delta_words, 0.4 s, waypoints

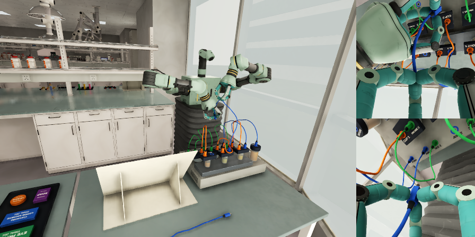R 250 352 1053, 50 84 22, -61 17 77, 12, tips 0 -17 132, 9 5 132, -13 7 132. L 258 226 997, -35 91 -24, 76 42 50, 0, tips 0 8 133, 6 -4 133, -6 -4 133. Base. Camera 658, 1 33 94, 100 -4 0

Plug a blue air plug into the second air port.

R open 18t500494500i511506500m493504500 L right 0 tipaway 0 open 14t500483486i478513477m521513477 B500500500
